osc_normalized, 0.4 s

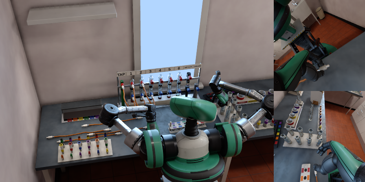R 456 -306 236, 35 19 -92, -35 -88 -32, 37, tips 14 21 125, 24 73 125, 6 72 126, -10 40 66, -21 39 59. L 371 148 55, 12 0 -99, 99 3 12, 9, tips 14 -30 125, 25 -54 126, 5 -54 125, -10 -42 56, -22 -42 51. Base. Camera -948 426 1520, 78 -12 -62, -16 -99 -2

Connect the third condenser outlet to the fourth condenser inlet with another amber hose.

[0.000, 0.000, 0.000, 0.000, 0.000, 0.000, 0.24, 0.000, 0.000, 0.000, 0.000, 0.000, 0.000, 0.000, 0.000, 0.000, 0.000, 0.000, 0.000, 0.000, 0.000, 0.000, 0.022, -0.086, 0.331, -0.038, -0.259, -0.239, 1.00, 0.000, 0.000, 0.000, 0.000, 0.000, 0.000, 0.002, 0.008, -0.003, 0.002, -0.011, -0.005, 0.000, 0.000, 0.000, 0.000, 0.000, 0.000]
